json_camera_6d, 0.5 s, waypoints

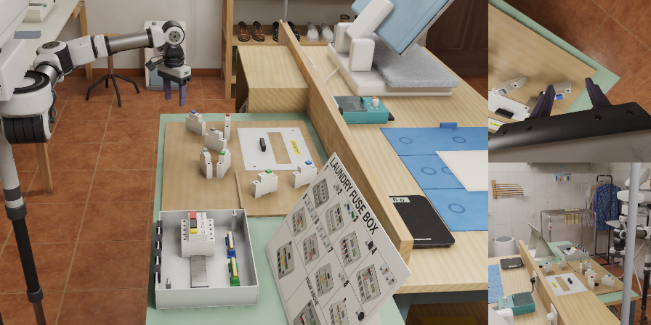R -229 -211 1848, -3 87 50, -76 -34 55, 58. Base. Camera 881, 4 -87 -50
{"arm": {"position": [-0.229, -0.211, 1.848], "rotation": [-0.646, 0.364, -0.671, -0.762, -0.345, 0.548], "gripper": 0.058}, "base": [0.000, 0.000, 0.000]}

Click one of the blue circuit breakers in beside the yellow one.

{"arm": {"position": [-0.235, -0.223, 1.888], "rotation": [-0.658, 0.365, -0.659, -0.752, -0.355, 0.555], "gripper": 0.058}, "base": [0.000, 0.000, 0.000]}
